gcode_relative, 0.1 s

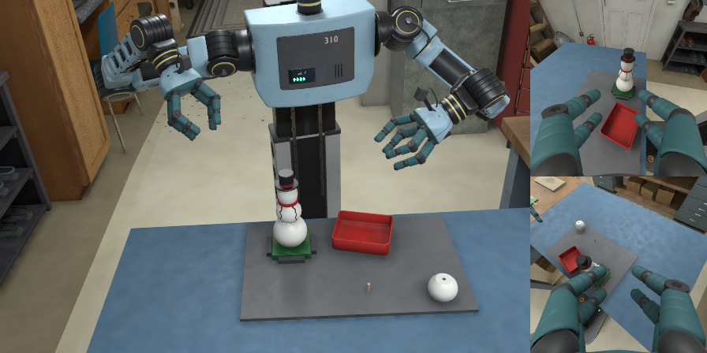R 399 -303 344, 57 34 -75, 46 -89 -6, 32, tips 19 -23 131, 19 25 131, -19 25 131, -19 -25 131. L 457 76 253, 0 -86 -51, -100 -2 3, 48, tips 19 33 131, 19 -31 131, -19 -31 131, -19 31 131. Camera 1404 -281 863, -83 8 -55, 15 99 -8

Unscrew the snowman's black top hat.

T1 G91 G1 X2.6 Y11.2 Z-4.8 A-0.9 B3.1 C-2.3 S25.1
T1 M100 (thumb) 0.0 -4.9 1.0
T1 M100 (index) 0.0 5.7 1.9
T1 M100 (middle) 0.0 5.7 1.9
T1 M100 (ring) 0.0 -5.7 1.9
T2 G91 G1 X-3.8 Y-14.2 Z-9.2 A0.8 B-0.6 C-1.3 S55.0
